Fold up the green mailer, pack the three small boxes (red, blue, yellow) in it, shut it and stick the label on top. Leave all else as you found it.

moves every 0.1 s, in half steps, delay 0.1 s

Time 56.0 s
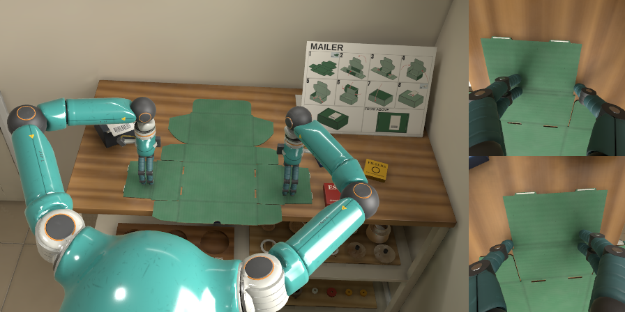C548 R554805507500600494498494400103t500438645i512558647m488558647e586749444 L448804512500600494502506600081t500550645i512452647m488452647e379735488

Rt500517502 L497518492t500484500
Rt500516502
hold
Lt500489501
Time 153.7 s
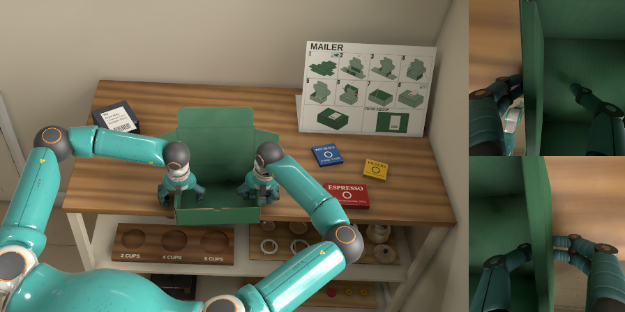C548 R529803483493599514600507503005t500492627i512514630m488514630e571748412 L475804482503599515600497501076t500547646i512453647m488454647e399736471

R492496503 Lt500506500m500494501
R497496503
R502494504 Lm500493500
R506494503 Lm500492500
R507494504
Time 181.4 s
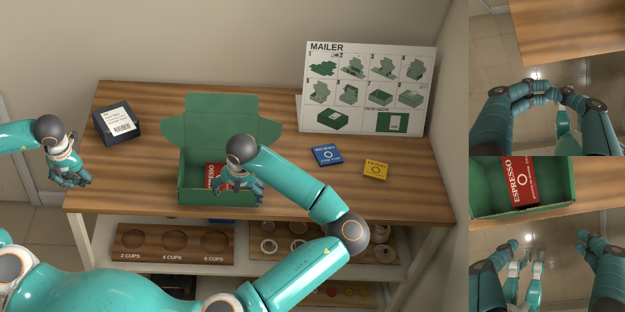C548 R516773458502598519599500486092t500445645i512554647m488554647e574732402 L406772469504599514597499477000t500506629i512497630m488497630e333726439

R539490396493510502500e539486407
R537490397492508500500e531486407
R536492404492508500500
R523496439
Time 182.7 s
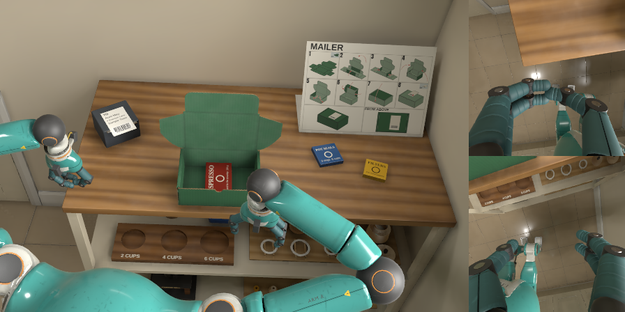C548 R525770432503599514598500479092t500445645i512554647m488554647e583729384 L406771469504599514598499478000t500506629i512497630m488497630e333725439

B540476543
B545474548
B545475548
B538478541
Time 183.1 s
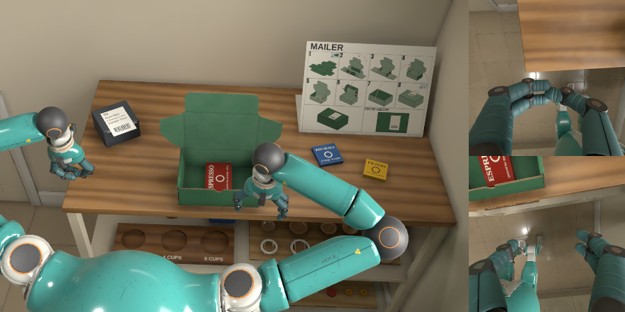C548 R529770458501599514600500491092t500445645i512554647m488554647e592729419 L405772479502599514600499491000t500506629i512497630m488497630e336726439

B526484529
B512493514
hold
hold
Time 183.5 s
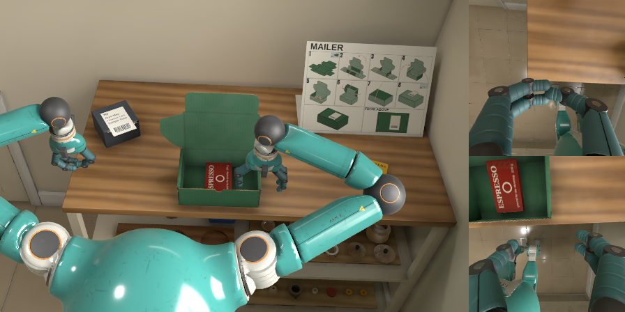C548 R529771472500599513600500499092t500445645i512554647m488554647e594729433 L404772485501599514600500498000t500506629i512497630m488497630e338725439

hold
hold
hold
hold
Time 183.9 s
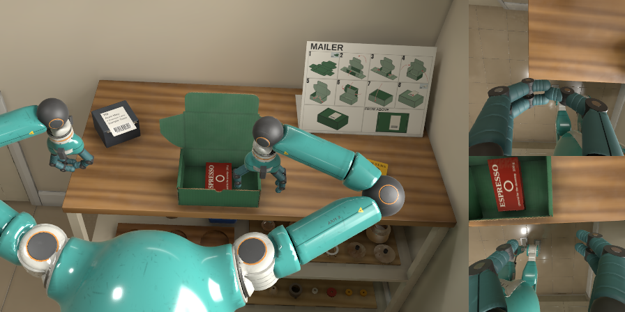C548 R528770471500599514600500499092t500445645i512554647m488554647e594729432 L403772484501599514600499498000t500506629i512497630m488497630e338726439

hold
hold
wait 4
R539508526500496500500
R579516553497494500500t500499500i500501500m500501500
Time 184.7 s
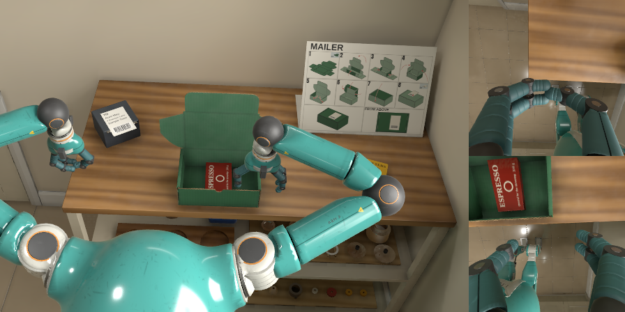C548 R531771473500599514600500500092t500445645i512554647m488554647e595730430 L403772484501599514600499498000t500506629i512497630m488497630e338725439

R596520564497492500500
R593520564499492499500t500498500i500502500m500502500
R591520567499492499500
R591518570499492499500i500502500
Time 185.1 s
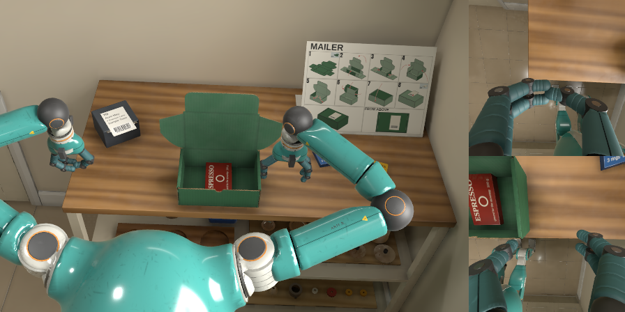C548 R551775487499599510600500506095t500444646i512555647m488555647e597732424 L403772484501599514600499498000t500506629i512497630m488497630e338725439

R585516576499490499500t500499500m500501500
R575514583497490497500t500499500m500502500
R570514589497492497500i500501500
R567514592500492497500t500498500i500501500e477510561
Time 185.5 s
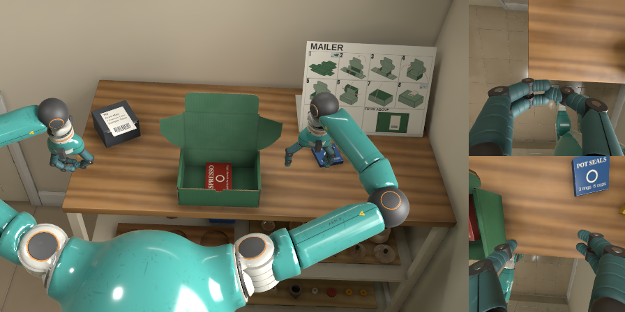C548 R568778504499600507599500512097t500443646i512556647m488557647e596735432 L403772484501599514600499498000t500506629i512497630m488497630e338725439

R566512593500492497500
R563510593500492497500t500498500i500502500m500501500
R560516591499492499500
R556522586499492499500t500499500i500502500m500502500
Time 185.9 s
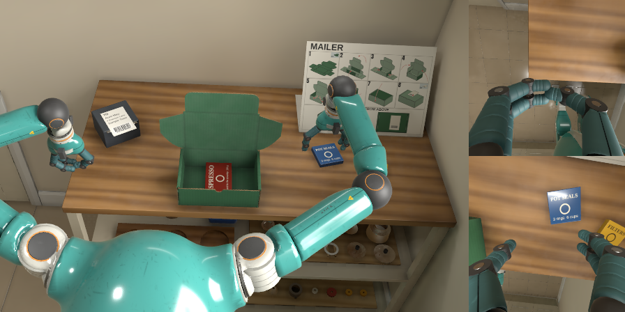C548 R583781523498600505598501518100t500441646i512558647m488557647e588738447 L403772484501599514600499498000t500506629i512497630m488497630e338726439

R542548566498490496500t500499500
R525578540498490496500
R512564520500494497500
R503526508
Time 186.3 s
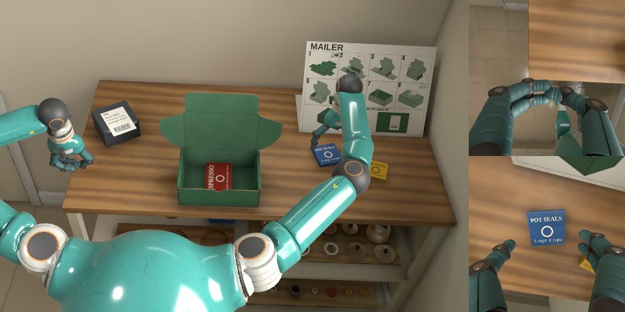C548 R589794532499600503597500524102t500440646i512559647m488559647e581744457 L403772484501599514600499498000t500506629i512497630m488497630e338726439

R499502501
hold
hold
hold
hold
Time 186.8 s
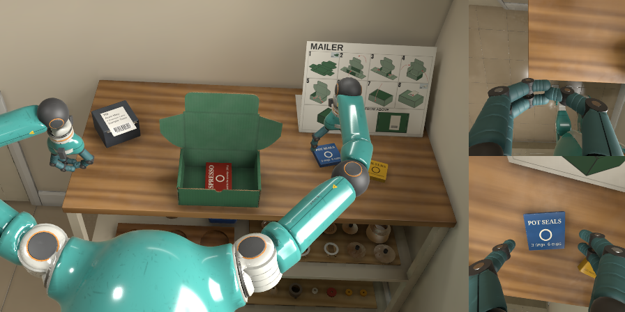C548 R589794533499600504597500524102t500440646i512559647m488559647e582744457 L403772484501599514600499498000t500506629i512497630m488497630e338726439

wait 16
R496526504
R493550504500498500500
R494558503
R499544501
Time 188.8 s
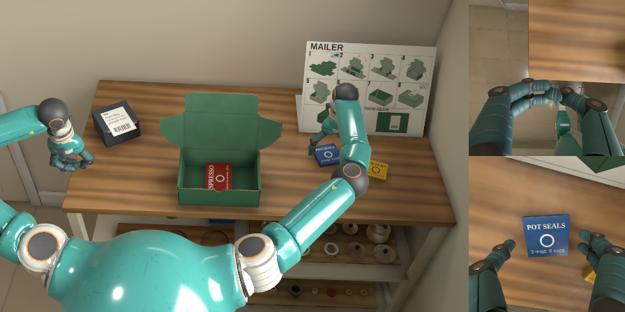C548 R588802533499600504597500525102t500440646i512559647m488559647e582748457 L403772484501599514600499498000t500506629i512497630m488497630e338726439

R499524501
R500508500
R500502500
Rt500505500i500497500m500496500
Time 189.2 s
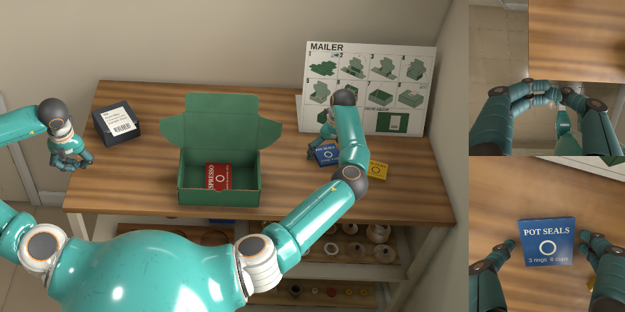C548 R588805533500600504597499525102t500440646i512559647m488559647e582749457 L403772484501599514600499498000t500506629i512497630m488497630e338726439

Rt500513500i500489500m500488500
hold
Ri500489500m500487500
Rt500505500i500496500m500494500
Rt500503500i500496500m500494500
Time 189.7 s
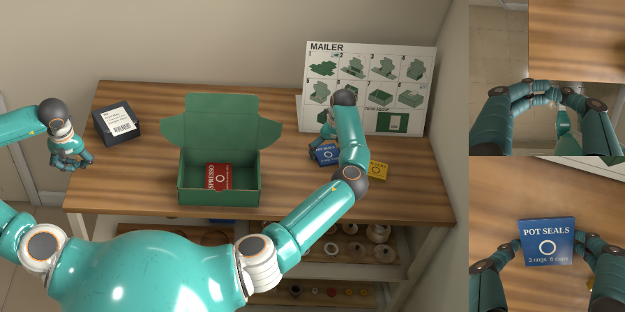C548 R588805533500600504597499525080t500452646i512548647m488549646e582749457 L403772484501599514600499498000t500506629i512497630m488497630e338726439

Rt500494500i500501500m500494499
Rt500501501i500494500m500493501
Rt500511500i500487499m500488500
Rt500525498i500478498m500480499
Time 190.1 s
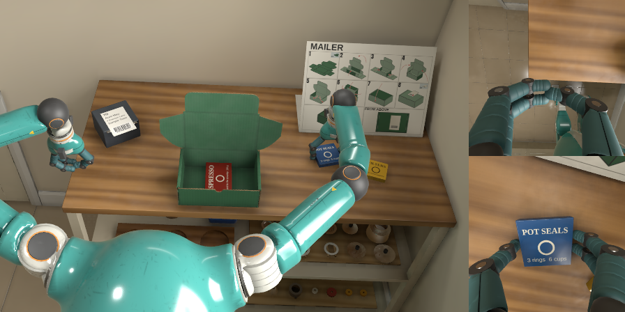C548 R588805533500600504597499525079t500450646i512546647m488545646e582749457 L403772484501599514600499498000t500506629i512497630m488497630e338726439

Rt500523497m500480498
Rt500523497i500480495m500480496
Rt500522497i500481495
Rt500520497i500483495m500483496
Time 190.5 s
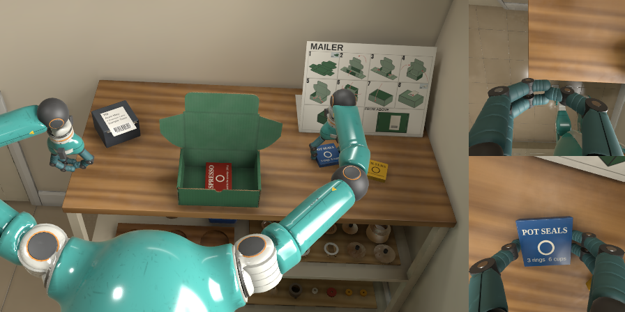C548 R588805533500600504597499525073t500452646i512542646m488543646e582749457 L403772484501599514600499498000t500506629i512497630m488497630e338726439

Rt500520498i500485497m500485497
Rt500518498i500487498m500487498
Rt500517499i500488499m500488499
Rt500515499i500489499m500489499
Rt500514499i500490499m500490499
hold
R500472500i500490499m500490499
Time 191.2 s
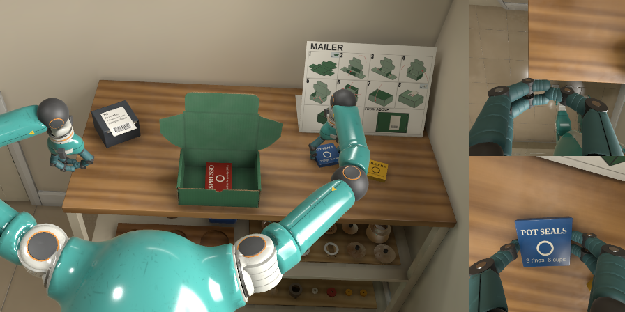C548 R588805533499600504597500525074t500451645i512542645m488542645e582749457 L403772484501599514600499498000t500506629i512497630m488497630e338726439

R500428500t500513500i500491499
R496402493
R487400482
R472422460500504500500
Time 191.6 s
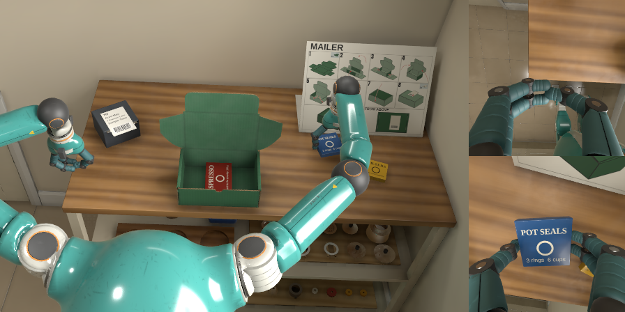C548 R587787532499600504597500525074t500451646i512542645m488542645e582742456 L403772484501599514600499498000t500506629i512497630m488497630e338726439

R455452434501506501500e545472438
R443474418501508501500t500515499i500490499e551476424
R437484412501508501500
R439490414500508503500
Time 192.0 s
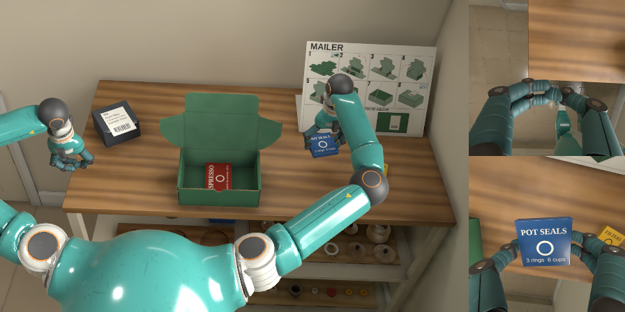C548 R576780516500600506598498520074t500451645i512542645m488542645e591737441 L403772484501599514600499498000t500506629i512497630m488497630e338725439

R439492414500508503500
R433492417502508504500
R425492422503508503500t500513499
R415494441501508501500
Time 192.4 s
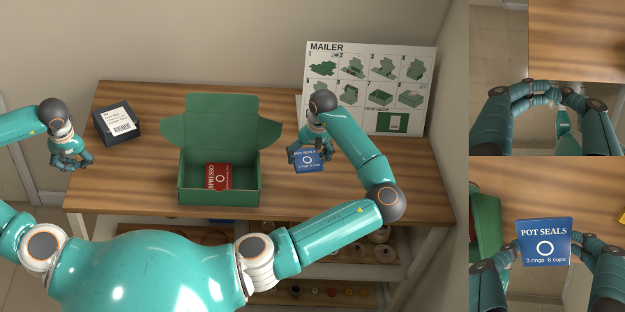C548 R561778498500600509599499514074t500451645i512542645m488542645e596734429 L403772484501599514600499498000t500506629i512497630m488497630e338725439

R404498461500508503500
R396502481500508503500
R394502495501508501500i500491499m500491499e472500561
R391504501501506501500e462498572
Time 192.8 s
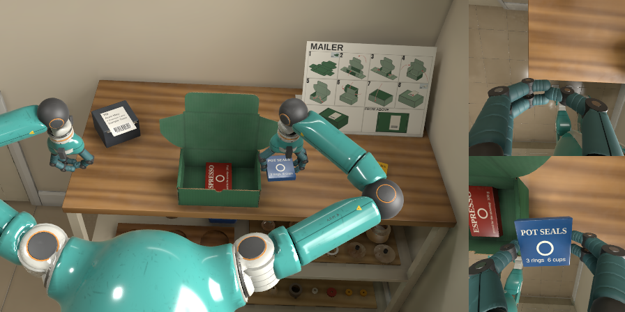C548 R540778494500599511600499508074t500451645i512542645m488542645e593734438 L403772484501599514600499498000t500506629i512497630m488497630e338725439

R391504504501506501500e456500575
R393504502501508501500t500512500e445498578
R393504502501508501500
R393502502503508503500
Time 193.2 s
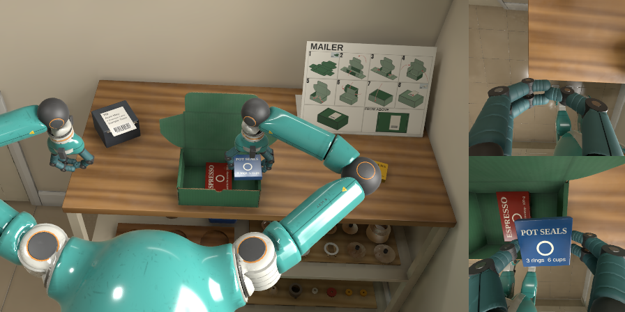C548 R517778495501599512600499502074t500451645i512542645m488542645e581734454 L403772484501599514600499498000t500506629i512497630m488497630e338725439

R394504504503508503500
R421502502
R465500502
R494500500
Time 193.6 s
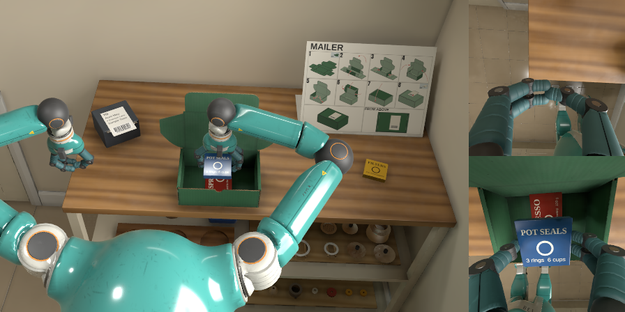C548 R500779496500599514600500499074t500451645i512542645m488542645e570734465 L403772484501599514600499498000t500506629i512497630m488497630e338725439

hold
hold
hold
hold
hold
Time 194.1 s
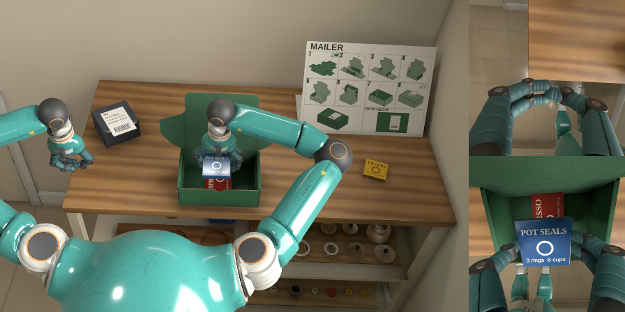C548 R501779495500599514600500499074t500451645i512542645m488542645e570734465 L403772484501599514600499498000t500506629i512497630m488497630e338725439

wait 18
R503520514
R509540525501500499500
R506554520
R502560507
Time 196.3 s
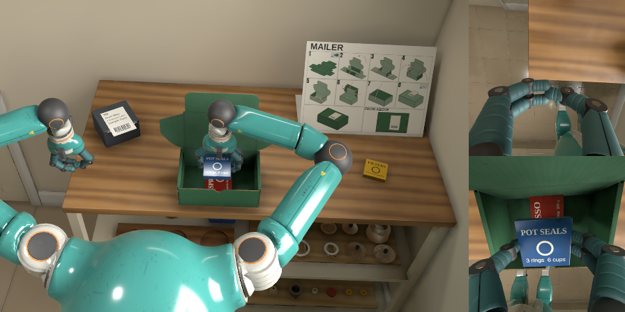C548 R502784499500599514600500499074t500451645i512542645m488542645e571738466 L403772484501599514600499498000t500506629i512497630m488497630e338725439

R500556500e506518500
R501550499
R500538500
R500530500t500510500i500493500m500493500
